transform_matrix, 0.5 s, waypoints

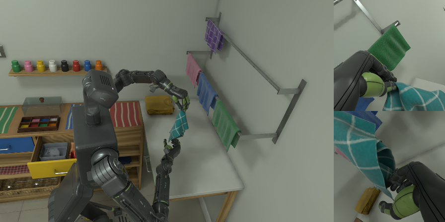R 436 86 384, -1 100 -9, 100 1 1, 30, tips 15 24 124, 21 70 125, 4 70 125, -12 70 122, -28 72 109. L 494 88 600, 29 -33 -90, -62 65 -44, 0, tips 15 -42 125, 21 -53 126, 4 -51 126, -12 -47 122, -28 -49 109. Base. Camera -14 -852 1383, 32 73 -60, 94 -33 10
right matrix: -0.008 1.000 -0.014 0.436 0.089 0.015 0.996 0.086 0.996 0.007 -0.089 0.384; gripper: 0.030; thumb: 0.015 0.024 0.124; index: 0.021 0.070 0.125; middle: 0.004 0.070 0.125; ring: -0.012 0.070 0.122; little: -0.028 0.072 0.109
left matrix: -0.732 -0.615 0.293 0.494 -0.681 0.655 -0.327 0.088 0.009 -0.439 -0.898 0.600; gripper: 0.000; thumb: 0.015 -0.042 0.125; index: 0.021 -0.053 0.126; middle: 0.004 -0.051 0.126; ring: -0.012 -0.047 0.122; little: -0.028 -0.049 0.109
base: 0.000 0.000 0.000

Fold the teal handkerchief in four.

right matrix: -0.009 1.000 -0.014 0.436 0.090 0.014 0.996 0.088 0.996 0.007 -0.090 0.384; gripper: 0.021; thumb: 0.015 0.029 0.124; index: 0.021 0.065 0.125; middle: 0.004 0.065 0.125; ring: -0.012 0.065 0.122; little: -0.028 0.067 0.109
left matrix: -0.732 -0.615 0.293 0.494 -0.681 0.655 -0.327 0.088 0.009 -0.439 -0.899 0.600; thumb: 0.018 -0.067 0.115; index: 0.019 -0.037 0.120; middle: 0.004 -0.044 0.122; little: -0.028 -0.050 0.109
